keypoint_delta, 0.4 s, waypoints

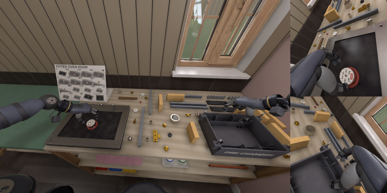R 463 414 312, 0 100 0, -45 0 89, 63, tips 15 8 124, 23 86 126, 6 86 125, -10 40 66, -21 39 60. L -347 513 356, 0 100 0, -86 0 -51, 61, tips 15 -9 124, 24 -85 126, 6 -85 125, -10 -40 66, -21 -40 59. Base. Head 8 42. Camera 599, 0 67 74, 100 0 0

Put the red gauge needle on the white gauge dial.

R500501500502499496498499504t500500500m500500500r500501499l501499499 L500500500493500496508500505t500520499i492479498m500540455r500500499l500500500 B500500500 E497500
